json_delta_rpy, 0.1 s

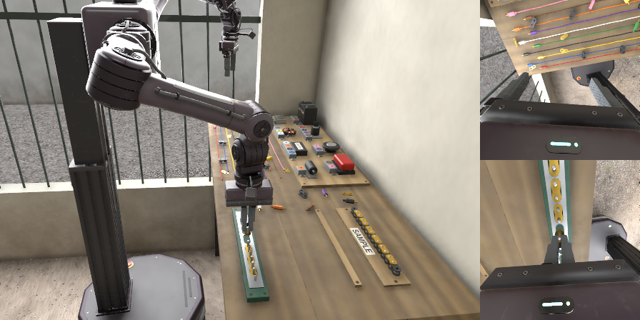R 334 -459 58, 0 0 -100, -100 8 0, 5. L 418 291 289, 0 0 -100, -36 -93 0, 110. Base. Camera 158 -1169 596, 19 88 -44, 98 -20 2

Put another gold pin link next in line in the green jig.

{"right": {"position": {"x": -0.1, "y": 0.4, "z": -4.9}, "rotation": {"roll": 1.8, "pitch": 0.0, "yaw": 0.0}, "grip": 0.00}, "left": {"position": {"x": 0.1, "y": 0.3, "z": -0.1}}}
